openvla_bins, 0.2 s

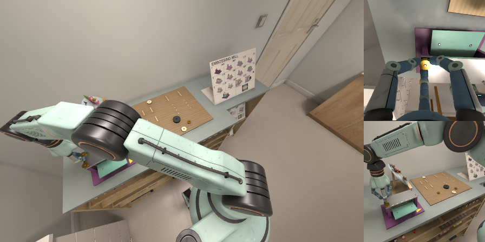R -476 160 580, 0 57 82, 100 -7 5, 21, tips 0 -17 146, 18 10 147, -16 9 146. Base. Camera 691, 0 -57 -82

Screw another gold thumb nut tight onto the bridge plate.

128 128 128 128 128 128 53 128 124 128 131 130 128 124 130 128 128 128 128
